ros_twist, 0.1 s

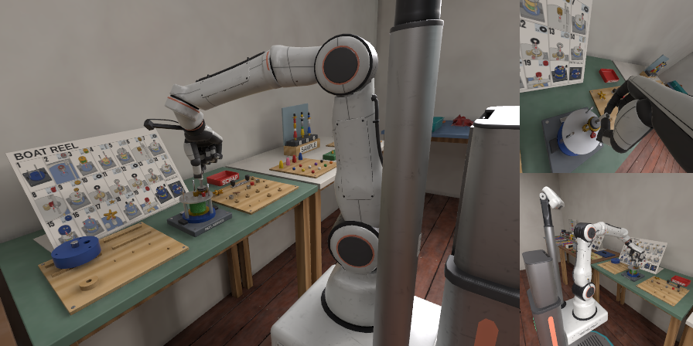R 604 13 146, 4 -3 -100, 65 -76 5, 1, tips 24 50 154, 26 81 157, 9 64 89, -14 61 79, -31 59 73. Base. Camera -160 533 426, 66 -69 -30, -74 -67 -8

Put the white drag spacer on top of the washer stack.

twist: {linear: {x: -0.001, y: 0.000, z: -0.025}, angular: {x: 0.00, y: 0.00, z: 0.00}}
gripper: {position: 0.000}
thumb: {thumb_x: 0.000, thumb_y: 0.000, thumb_z: 0.000}
index: {index_x: 0.000, index_y: 0.000, index_z: 0.000}
middle: {middle_x: 0.000, middle_y: 0.000, middle_z: 0.000}
ring: {ring_x: 0.000, ring_y: 0.000, ring_z: 0.000}
little: {little_x: 0.000, little_y: 0.000, little_z: 0.000}
cmd_vel: {linear: {x: 0.000, y: 0.000}, angular: {z: 0.00}}
